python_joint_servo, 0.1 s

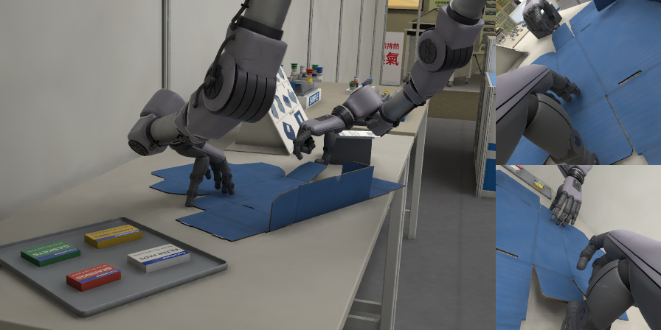R joints 28 8 26 -109 75 57, 498 -124 854, 4 36 -93, 9 93 37, 27, tips 16 18 107, 24 76 110, 5 44 74, -11 40 66, -27 38 59. L joints 2 15 69 -121 67 87, 409 191 834, 3 -5 -100, -32 94 -5, 96, tips 15 12 123, 26 -105 124, 5 -105 126, -16 -106 122, -40 -102 103. Torso joints 616. Base. Camera -809 824 1242, 83 -50 -24, -51 -86 3
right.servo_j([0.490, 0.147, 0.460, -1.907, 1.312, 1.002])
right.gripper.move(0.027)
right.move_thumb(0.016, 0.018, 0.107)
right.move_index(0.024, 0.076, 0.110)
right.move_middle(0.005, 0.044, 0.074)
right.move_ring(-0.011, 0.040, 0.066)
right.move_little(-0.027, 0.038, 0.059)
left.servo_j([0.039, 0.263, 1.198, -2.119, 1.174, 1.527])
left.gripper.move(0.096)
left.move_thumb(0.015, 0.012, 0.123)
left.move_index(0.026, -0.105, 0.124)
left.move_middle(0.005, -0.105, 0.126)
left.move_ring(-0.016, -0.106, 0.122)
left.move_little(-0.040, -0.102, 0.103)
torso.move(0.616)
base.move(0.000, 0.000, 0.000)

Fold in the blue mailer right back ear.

right.servo_j([0.477, 0.136, 0.485, -1.916, 1.317, 1.019])
right.gripper.move(0.013)
right.move_thumb(0.019, 0.023, 0.107)
right.move_index(0.023, 0.076, 0.110)
right.move_little(-0.027, 0.038, 0.058)
left.servo_j([0.045, 0.250, 1.186, -2.187, 1.170, 1.555])
left.gripper.move(0.095)
left.move_thumb(0.014, 0.010, 0.124)
left.move_middle(0.005, -0.111, 0.127)
torso.move(0.615)
